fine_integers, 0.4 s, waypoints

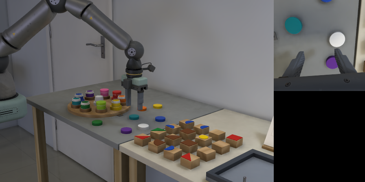R 420 -462 88, 0 0 -100, 0 -100 0, 61. Camera -478 -1511 522, 63 73 -26, 75 -66 0
41994,-46165,8819,-31380,26,33,6139

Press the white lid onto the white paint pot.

42585,-51138,7204,-31425,20,11,6139
